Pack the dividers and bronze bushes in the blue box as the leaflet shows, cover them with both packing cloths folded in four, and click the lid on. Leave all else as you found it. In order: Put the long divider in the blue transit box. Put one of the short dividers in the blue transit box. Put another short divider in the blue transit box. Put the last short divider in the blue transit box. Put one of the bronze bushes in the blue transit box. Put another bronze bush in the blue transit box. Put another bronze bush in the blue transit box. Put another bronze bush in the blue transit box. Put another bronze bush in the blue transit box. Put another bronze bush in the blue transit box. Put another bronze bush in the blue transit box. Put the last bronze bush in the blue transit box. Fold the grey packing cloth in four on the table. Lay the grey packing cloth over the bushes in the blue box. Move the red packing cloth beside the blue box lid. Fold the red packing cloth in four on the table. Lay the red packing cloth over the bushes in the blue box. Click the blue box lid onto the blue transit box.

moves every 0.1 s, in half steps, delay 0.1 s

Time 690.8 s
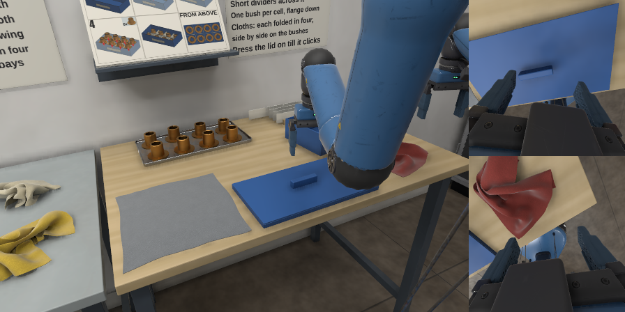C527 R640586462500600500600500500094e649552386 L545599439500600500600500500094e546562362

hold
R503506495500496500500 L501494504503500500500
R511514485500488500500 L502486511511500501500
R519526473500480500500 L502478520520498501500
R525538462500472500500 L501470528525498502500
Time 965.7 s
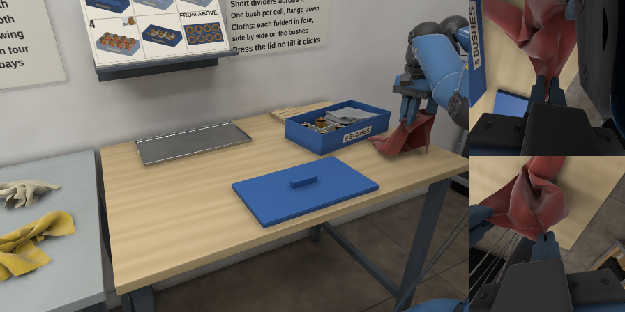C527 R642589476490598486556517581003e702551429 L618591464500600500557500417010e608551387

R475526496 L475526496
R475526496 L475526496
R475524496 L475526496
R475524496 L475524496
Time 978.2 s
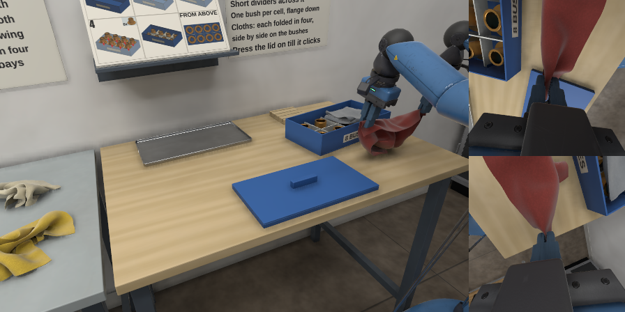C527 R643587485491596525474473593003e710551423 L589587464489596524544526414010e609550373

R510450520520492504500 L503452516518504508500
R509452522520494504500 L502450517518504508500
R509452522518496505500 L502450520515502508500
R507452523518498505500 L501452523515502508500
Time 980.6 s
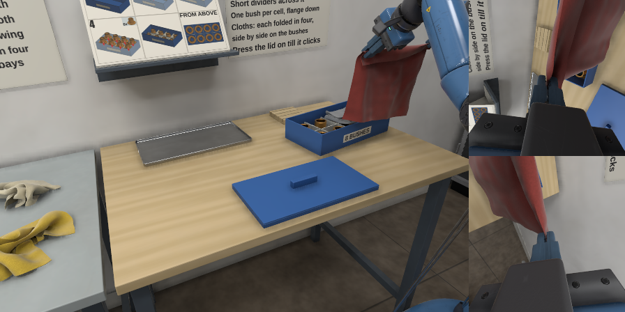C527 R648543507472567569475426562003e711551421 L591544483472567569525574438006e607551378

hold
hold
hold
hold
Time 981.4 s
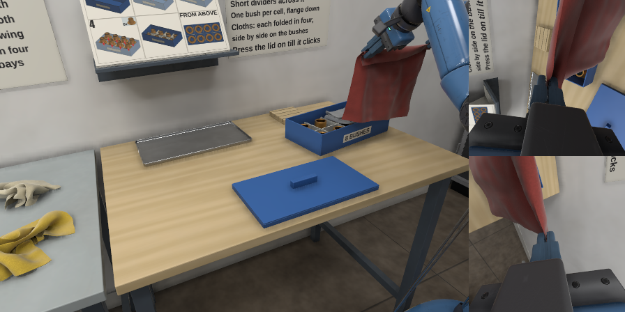C527 R647544505472567569475426562003e709551417 L590544482472567568525574438006e605551374

B479528500
B480528500
L498498494 B483524500
B488516500
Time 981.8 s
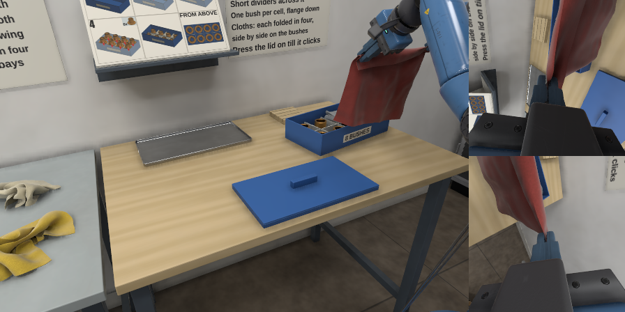C527 R638543490472567569475425562003e701551404 L581543467472567569526575438006e597551361

B495507500
B500503500
R506504510 B501505500
B501511500
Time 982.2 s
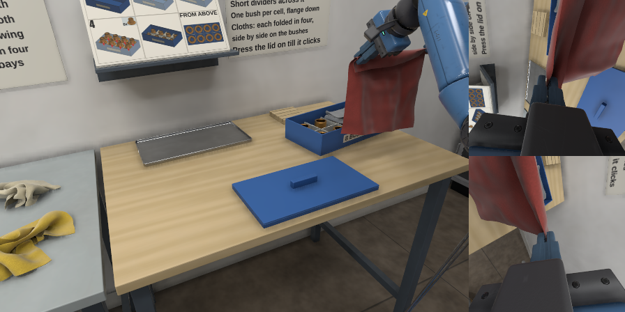C527 R637544488472567569475426562003e699551402 L579544465472567569525574438006e595551359

B500516500
B499521501
B499526501
B500530500
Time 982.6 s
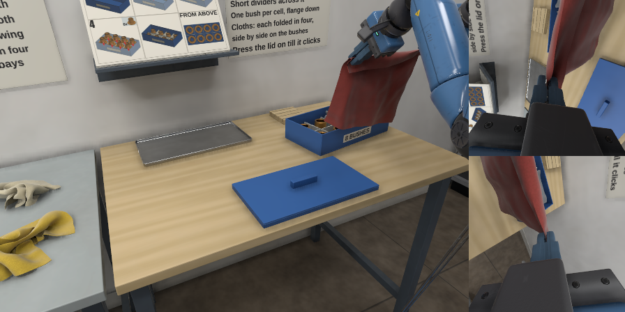C527 R629543485472567569475426562003e690551399 L572544462472567569526574438006e587551356

B501533500
B501536500
B500540500
B500544500
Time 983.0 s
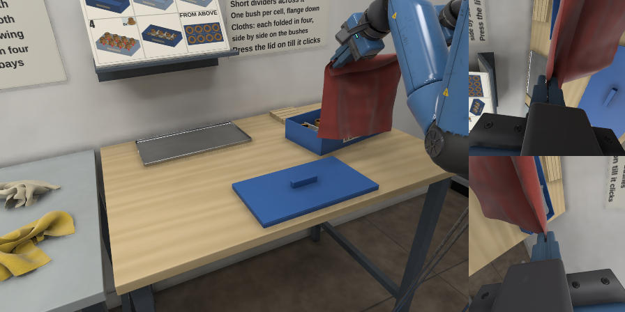C527 R615544480472567569475426562003e675551393 L558544457472567569525574438006e572551350

B500547501
B500550501
B500553500
B501554500
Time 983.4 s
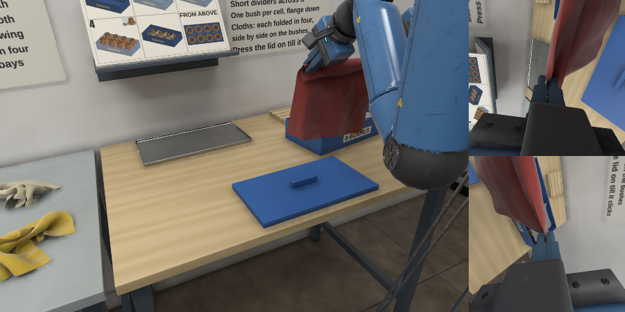C527 R594543471472567569475426562003e655551384 L537544448471567569526574438006e551551341

B501555501
B500556500
B500557500
B500558501
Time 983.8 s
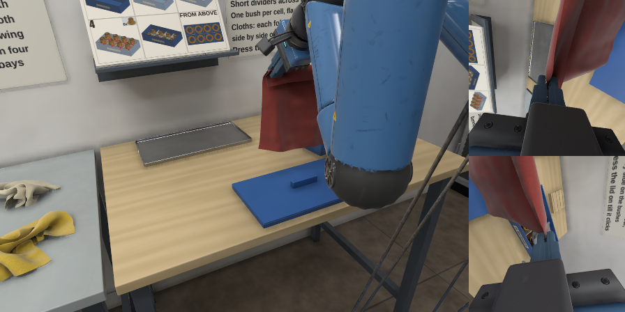C527 R571544462472567569475426562003e631551375 L514544439472567569526574438006e528551332

B500559501
B500559500
B500558500
B500556500
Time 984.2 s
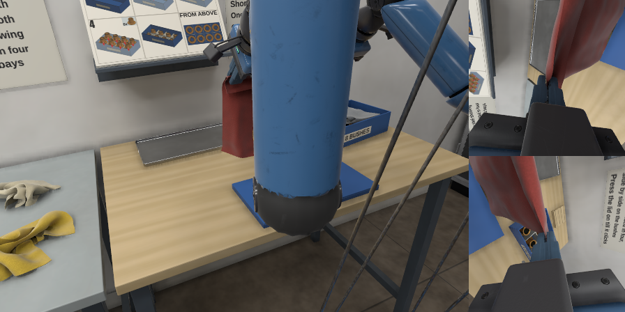C527 R547543452472567569475426562003e607551365 L489544428471567569526574438006e504551322

B501555501
B501554501
B500552500
B500549500
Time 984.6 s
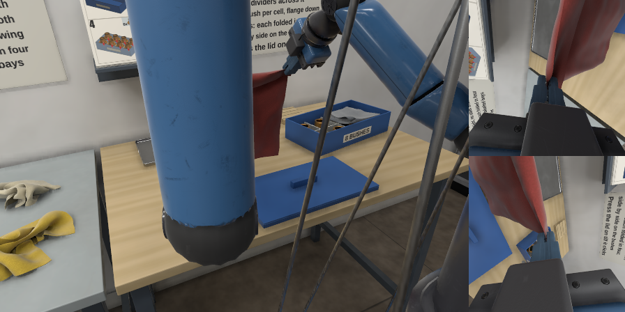C527 R524543443472567569475426562003e585551356 L466544419471567569526574438006e481551312

B500546500
B500543500
B500540501
B500536501
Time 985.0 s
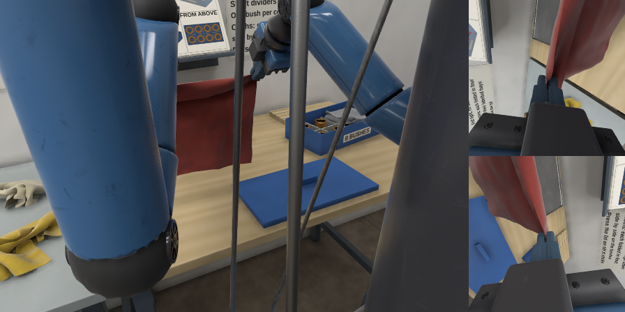C527 R505543435472567569474426562003e567551349 L447544411471567569526574438006e463551305

B500533500
B501529500
B501524500
B500519500
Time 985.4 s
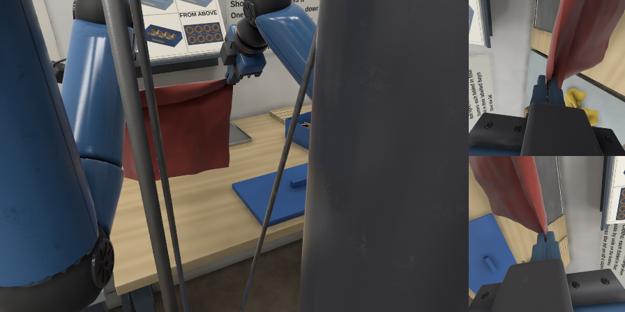C527 R491543429472567569474426562003e554551344 L434544406471567569526574438006e451551300

B499516500
B500511500
B500506500
hold
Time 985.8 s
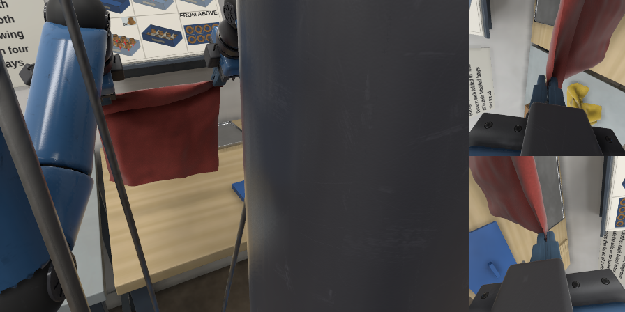C527 R486543427472567569474426562003e550551342 L429544403471567569526574438006e446551298

hold
hold
hold
hold
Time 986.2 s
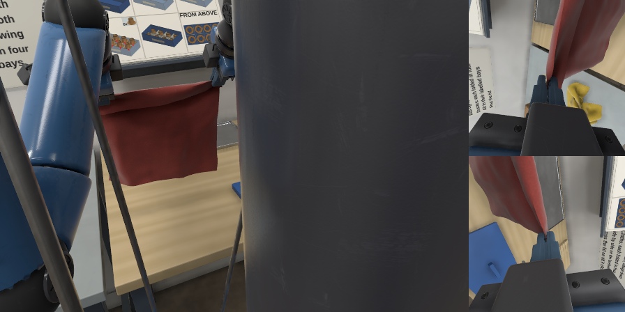C527 R486544427472567569475426562003e550551342 L429544403471567568526574438006e446551298

hold
hold
hold
hold
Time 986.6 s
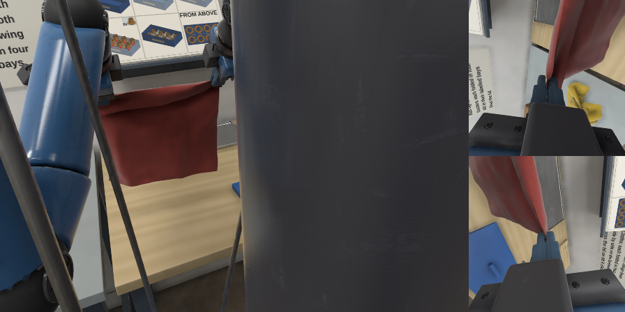C527 R486543427472567569474426562003e550551342 L429544403471567569526574438006e446551298

hold
hold
hold
hold
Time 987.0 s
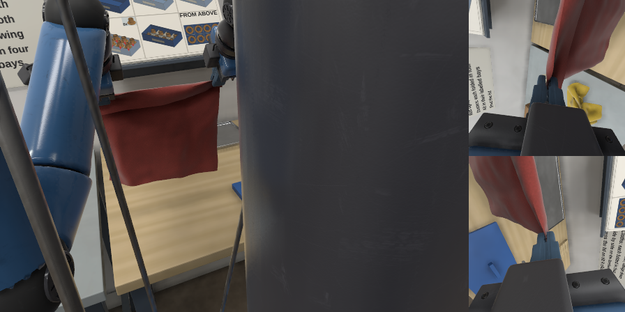C527 R486543427472567569474426562003e550551342 L429544403471567568526574438006e446551298

hold
R497500505 L497500505
R495502512499500499500 L495502512499500499500
R492504521496500498500 L492504521496500498500
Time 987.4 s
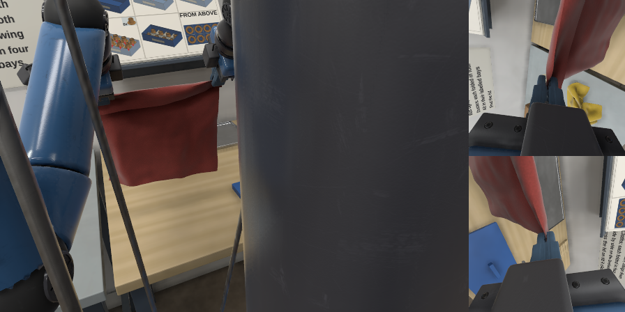C527 R486544428472567569474426562003e548551343 L428544404471567568526574438006e446551300

R487506528 L487506528496500498500
R484508536496500498500 L484508536496500498500
R482508540495500497500 L482508540495500497500
R481508541495500497500 L481508541493500498500
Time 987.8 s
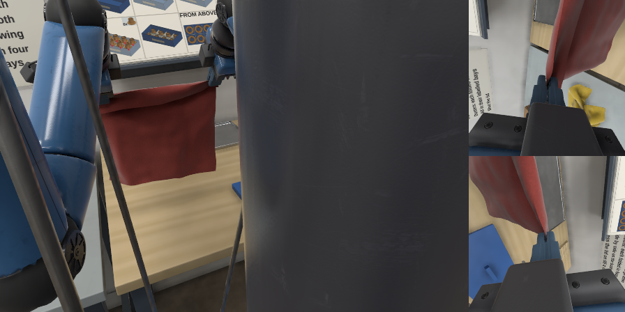C527 R483545435473570566473428564003e542551349 L425545411472570566527572436006e446551309

R481508541494500500500 L481508541494500500500
R482508540494500500500 L482508540495500497500
R482508540495500497500 L482508540495500497500
R482508540495500497500 L481508541495500497500
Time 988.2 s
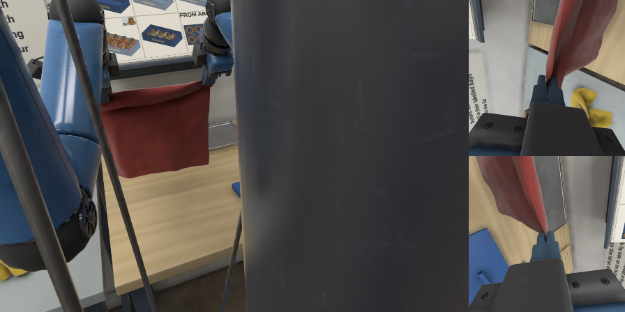C527 R478547444474573563472432568003e535549358 L421547420474573563529568432006e444549320

R482508540495500497500 L481508541495502497500
R481508541495500497500 L481506541494502500500
R481508541495500497500 L482506543496500498500
R482508540494500500500 L481508541495500497500
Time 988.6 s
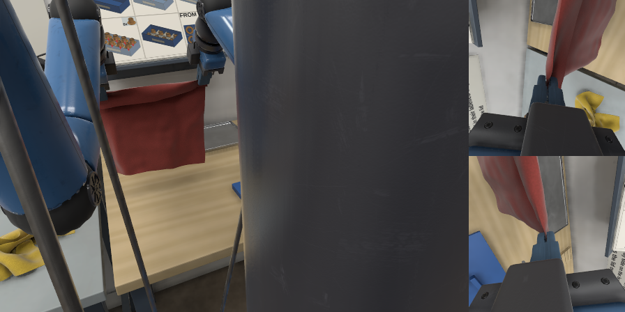C527 R474549453476577559471436571003e529547367 L417549430475577559529564429006e442547330

R482508540494500500500 L482508540495500497500
R483506542495500497500 L482506540496500498500
R482506540495500497500 L482506540494500500500
R482508540495500497500 L482508540493500498500
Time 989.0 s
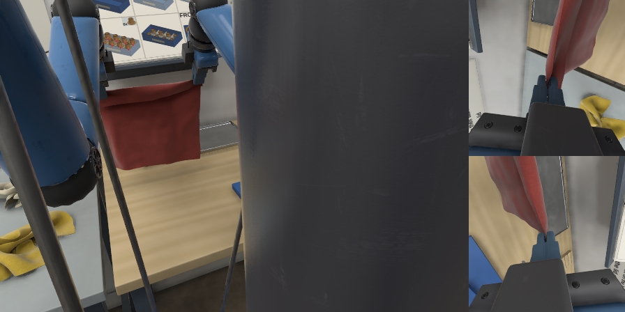C527 R470551463477580556470440574003e524543375 L412551439477580556530561426006e439543339

R482508540495500497500 L482510540495500497500
R484512533494500500500 L484512533495500497500
R490518522494500500500 L489516523495500497500
R497524505495500497500 L497524505495500497500
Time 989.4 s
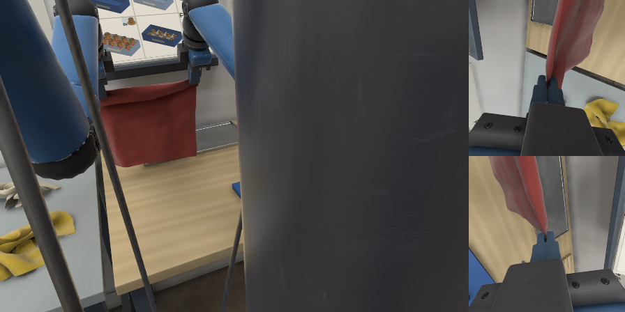C527 R466554471479583552469444577003e520539382 L409554448479583552531556423006e437539347

R504530489495500497500 L505530490493500498500
R509536476493500498500 L510536478493500498500
R512538471492500497500 L512536471495500497500
R513536467492500497500 L513536467495500497500
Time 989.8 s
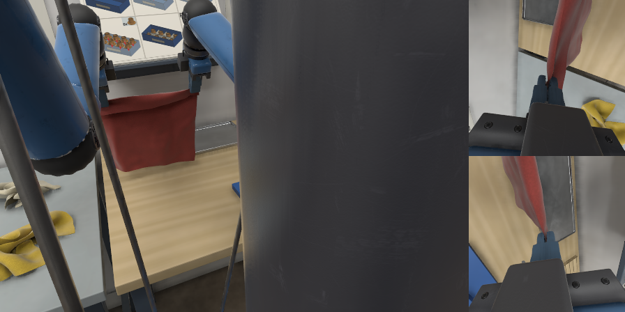C527 R467562469480586548468448579003e522541379 L410562445481586547533551421003e437541344

R515536465492500497500 L513536467493500498500
R515534468492500497500 L513534467492500497500
R515534468492500497500 L513534467492500497500
R515534465493500495500 L515534465492500497500
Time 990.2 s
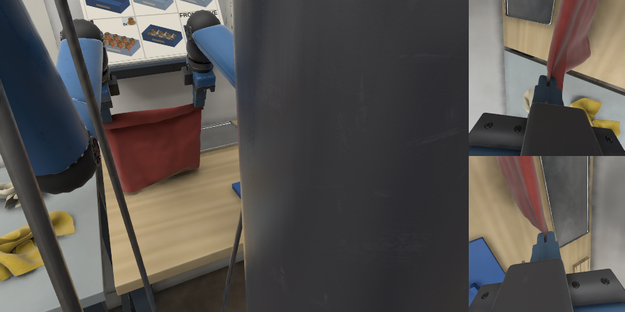C527 R470569462482588543466453582003e524543375 L412569439482588543534547418003e439543340

R515534465493500495500 L515534465492500497500
R515534465492500497500 L514534464492500497500
R515532465492500497500 L512534465493500498500
R515534465492500497500 L513534467493500498500
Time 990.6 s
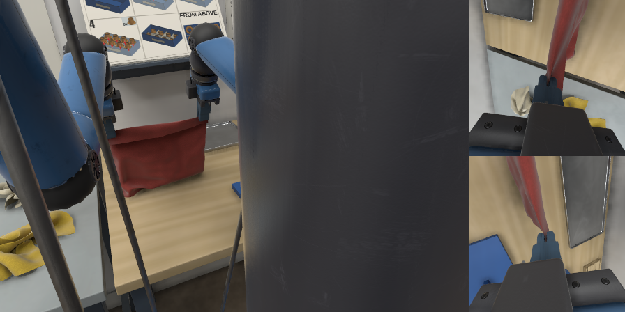C527 R473578454485592537465460585003e528546369 L416578430485592537535540415003e441546332

R513534467492500497500 L513534467492500497500
R513534467492500497500 L512532465492500497500
R513532467493500498500 L512534465492500497500
R515534465493500498500 L513534467492500497500
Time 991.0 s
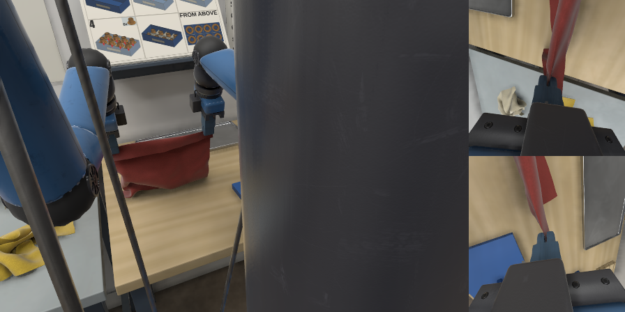C527 R476585446487594532464466587003e531548364 L419585423487594532535534413003e442548327

R515534465493500495500 L515534465492500497500
R515534465493500495500 L515532465495500497500
R516532467492500497500 L515534465495500497500
R515532465492500497500 L515534465492500497500
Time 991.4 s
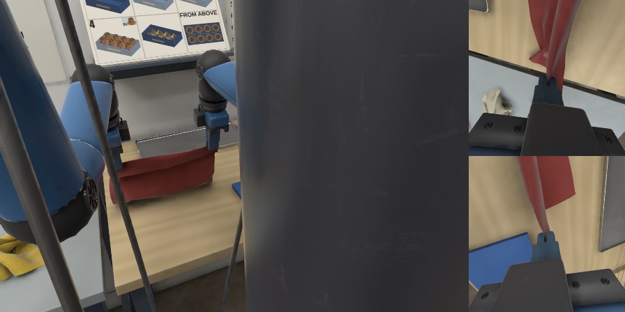C527 R479593438489596527463471589003e535549360 L422593415489596527536529411003e443549321

R515532465492500497500 L514532464492500497500
R515534465492500497500 L512532465492500497500
R515532465492500497500 L515532465492500497500
R515532465492500497500 L515532465493500498500
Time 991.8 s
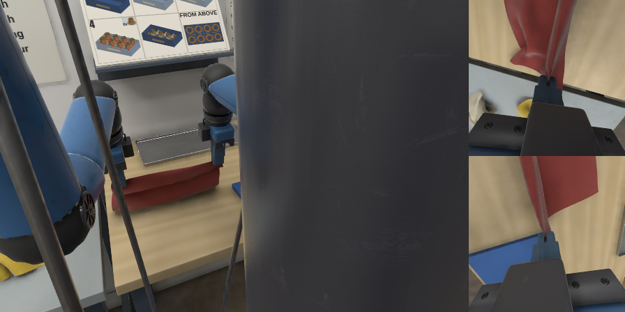C527 R483600431492598521463478590003e538550356 L425601407492598521537522410003e444550316

R515530468495500497500 L513530467493500498500
R508518479496500498500 L507518481
R502506493
L499500499
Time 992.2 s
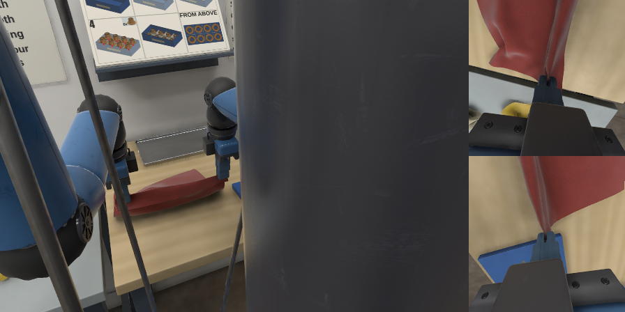C527 R485605425493598517463482591003e539550353 L427606402493598517537519409003e445550313

hold
R501498501
hold
R503500497 L500500497
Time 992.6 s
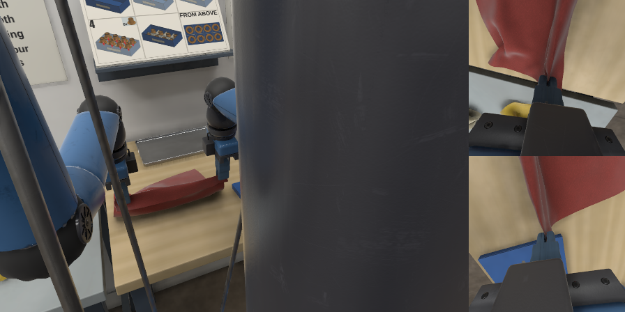C527 R485606425493598517463482591003e539550353 L427606402493598517537518409003e445550313

R506512486499500499500 L505512485496500498500
R510526472495500497500 L510526472495500497500
R515532465492500497500 L513532467493500498500
R516532464492500497500 L515532465493500498500
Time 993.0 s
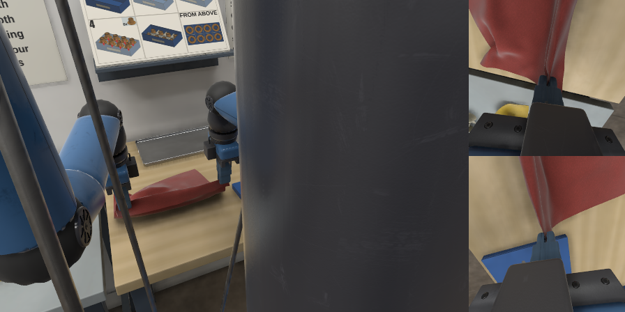C527 R486609421494599514462485591003e541551351 L429610398494599514537515409003e445551310

R516532464492500497500 L515532463492500497500
R516534464492500497500 L515532463492500497500
R515530463495500497500 L515532463492500497500
R516528461493500495500 L515528463492500497500
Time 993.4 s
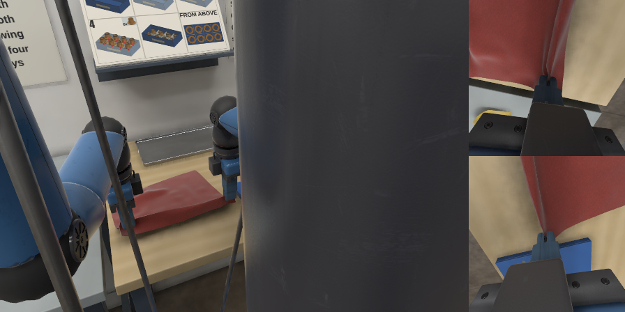C527 R490617413497600508462491592003e544551347 L432617390496600508538509408003e446551306

R515522465492500497500 L513520467495500497500
R512514471493500498500 L510514469495500497500
R510508478495500497500 L509508476493500498500
R508504485496500498500 L507506483
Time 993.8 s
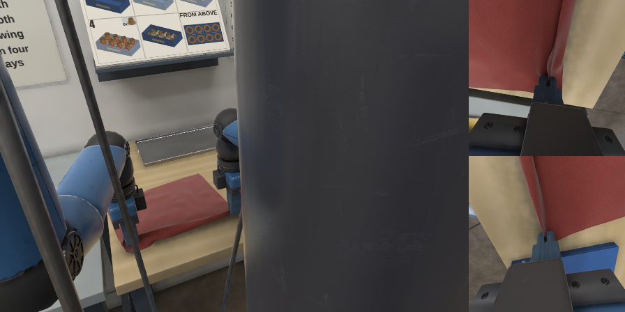C527 R493621406499600503462497592003e546551345 L435621382499600503538503407003e447551302

R505502490 L503504492
hold
R500500500
hold
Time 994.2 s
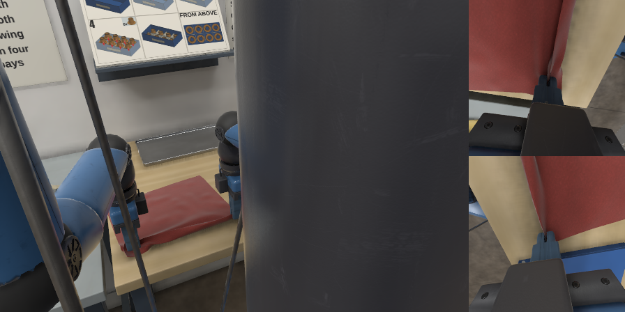C527 R494622404499600502462498592003e547551344 L436622381499600502538502407003e447551302

hold
R501492501492502497500 L500492500492500497500
R500484503486502494500 L499484501486500494500
R497482505485500492500 L497482505485500492500
R498484504483500493500 L497482505483500493500
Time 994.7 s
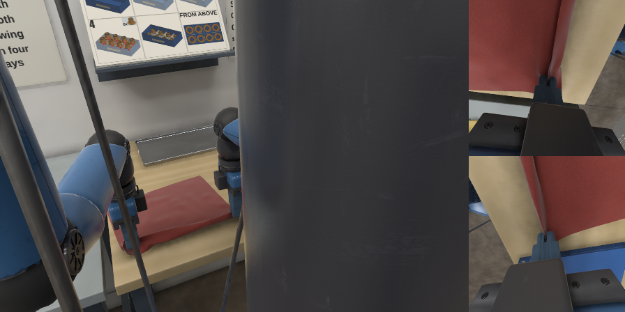C527 R493619405502600495463505593003e543551348 L436619381502600495538495408003e446551307

R498482504483500493500 L498482504485500495500
R498482504485498492500 L499482501485500495500
R500484503488500495500 L499484501488500495500
R501488501492500497500 L499488501492500497500
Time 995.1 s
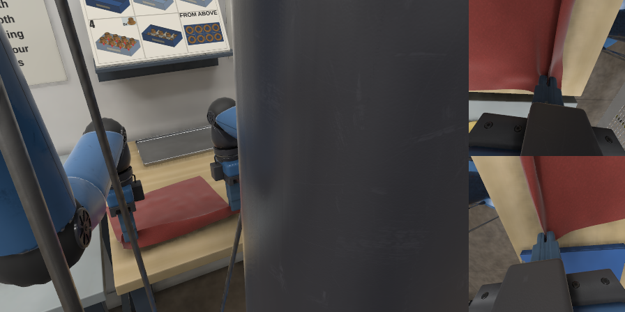C527 R493616406507598484463518591003e539550354 L435616382507598484537482409003e445550314

R500494500496500498500
L500498500497500500500
hold
hold
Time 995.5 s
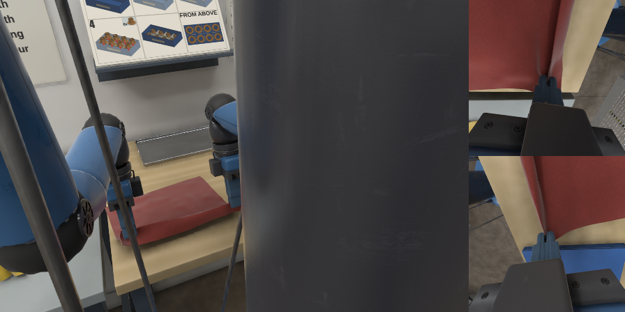C527 R493615406508598481463521591003e538550355 L435615382508598480537479410003e444550315

hold
hold
R500506503 L499506501
R500514503 L498514504
R498516504 L498516504
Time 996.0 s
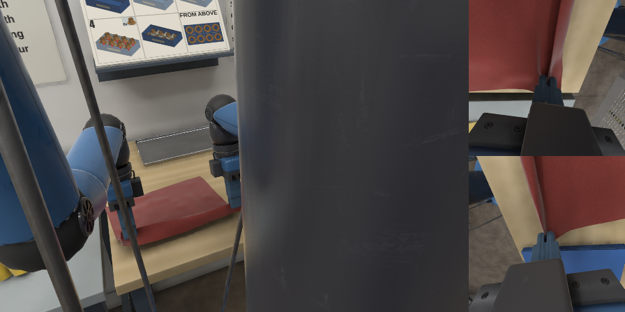C527 R493616406508598481463521591003e538550355 L435616383508598480537479410003e444550316

R498514504 L498516504
R498514507504500502500 L497516505504500502500
R497514508508500503500 L497514508511500504500
R497516508515500505500 L497514508515500505500
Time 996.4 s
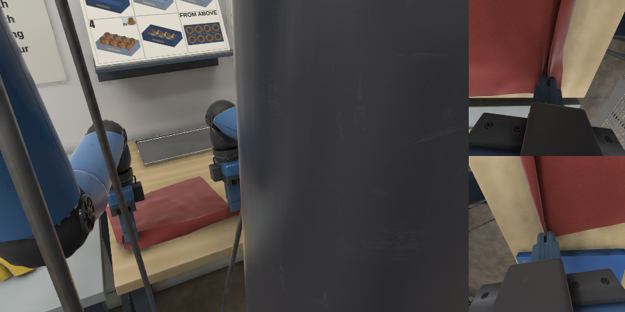C527 R492620408506598483463518591003e538550355 L434620384507598484537483409003e444550316

R496516511519500507500 L495514510518500508500
R497514508521500508500 L497514508519500510500
R498512504518500508515 L497514503518500508507
R503508497512500505508 L500510497512500505500
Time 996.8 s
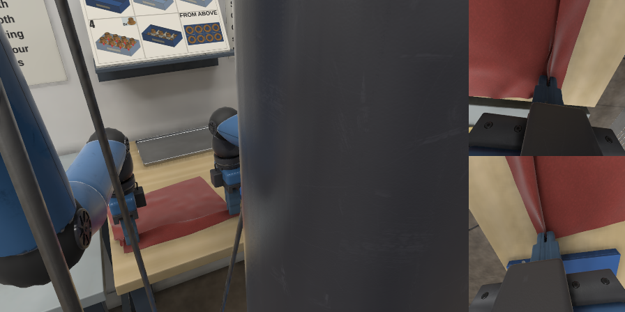C527 R491623409501600498462502593003e542551350 L434622386501600498538498407003e445551310

R505504493504500502518 L502506490504500502517
R505504490 L504506489
R504504489500500500526 L503502492500500500511
R505504488 L504500489
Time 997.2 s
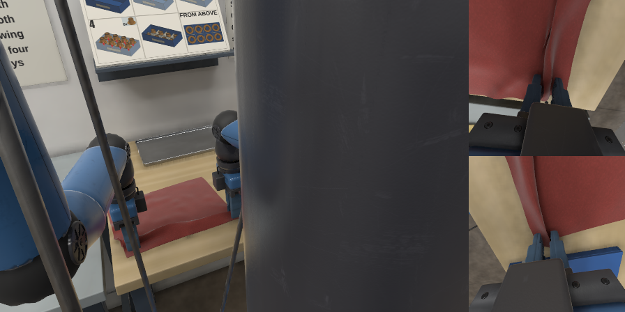C527 R492623408500600500462500593029e544551348 L434623384500600500538500407031e446551306

R508504485499500499513 L505502488500500500510
R508504485 L505502488
R505504488500500500506 L505500490500500500506
R505504490 L503500492
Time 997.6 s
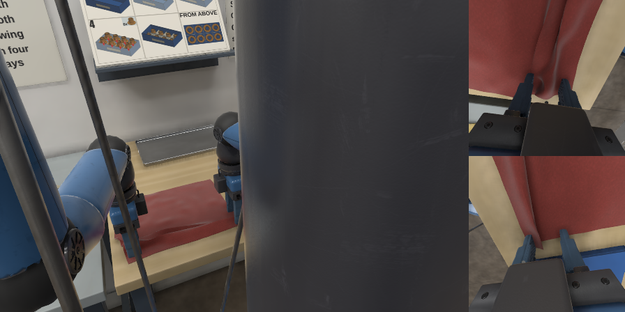C527 R493623405500600500463500593047e545551346 L435623381500600500538500407047e446551303

R503502492 L503500495
R505496493 L502494496
R503488495 L500484497
R501466499 L500464497
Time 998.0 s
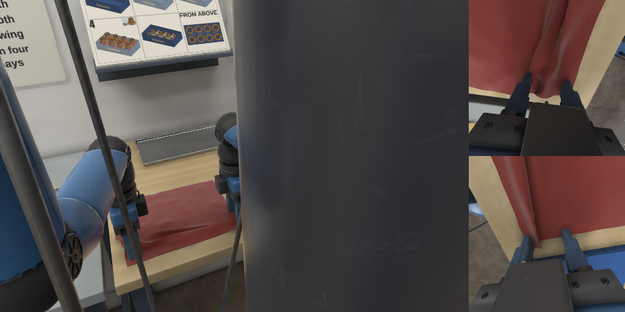C527 R494622404500600500463500593047e546551345 L436622381500600500538500407047e447551302

R501446501500500500496 L499448499500500500496
R511436512 L484438500
R519440521 L472438501
R513464515 L480462502
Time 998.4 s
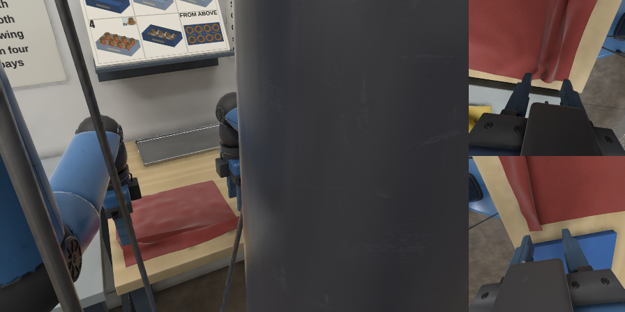C527 R496609406499600500462499593047e547551344 L433609380500600501538501407043e447551301

R504488504
hold
L500500500
hold
hold
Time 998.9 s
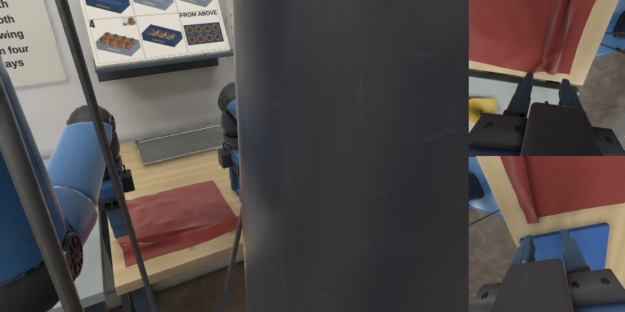C527 R497607407500600500463500593043e547551344 L432607381500600500538500407043e447551302

R488508508 L494508511
R473516518 L487516528500502500500
R458524532500502500500 L480524544
R450532537499504499497 L474532552500502500497
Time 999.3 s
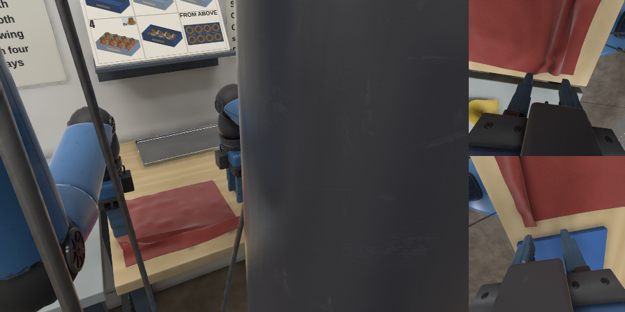C527 R493610409500600500463500593043e542551349 L430610384500600500537500407043e445551308

R456538531 L476538545500504500497
R469540519 L484540533
R485536508 L493536517500500500500
R499530501501500501497 L500530503
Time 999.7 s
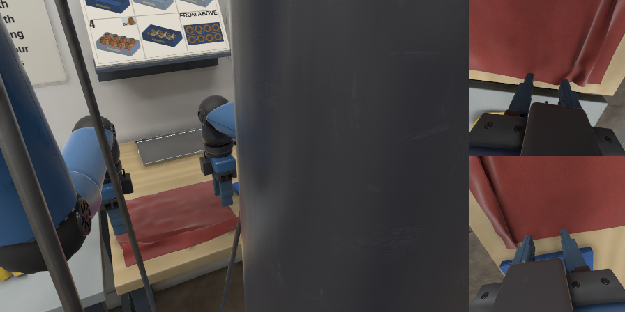C527 R484618415501600499464501593043e537550356 L426618393500600500535500406040e444550316

R501522499 L502520496
R501512499 L501512499
R500510500 L500510500
R499510501 L499510501
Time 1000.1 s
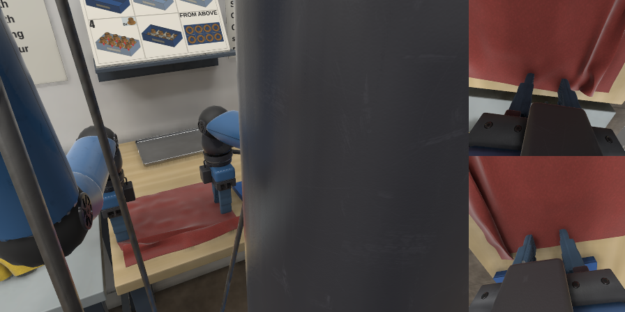C527 R484623415500600500464500593040e536550357 L426623393500600500536500407040e443550317

hold
hold
R501506499500500500495 L500504500500500500495
hold
